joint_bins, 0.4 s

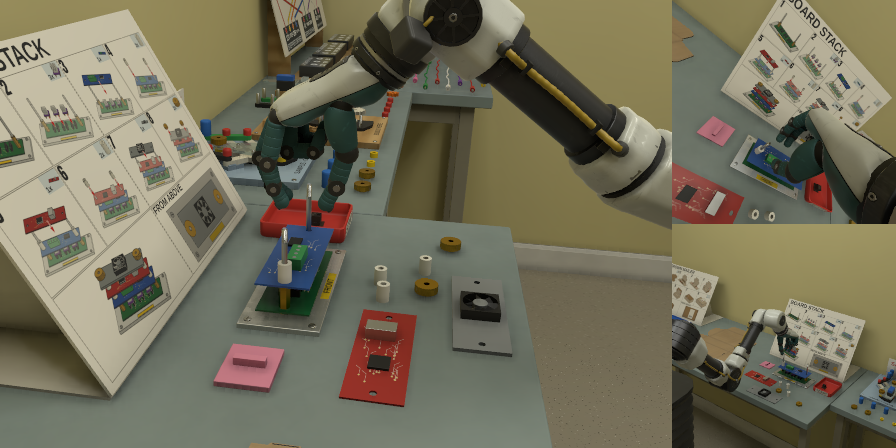R joints 44 1 88 -5 -87 7, 639 -251 131, 6 0 -100, 99 -15 6, 26, tips 14 26 125, 24 67 126, 6 68 125, -10 40 65, -21 39 59. Torso joints 290. Base. Camera 613 376 372, -1 -92 -40, -100 -1 3

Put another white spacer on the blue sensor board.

93 163 179 164 108 136 70 128 128 128 128 128 128 128 128 128 128 128 128 128 128 128 128 128 128 128
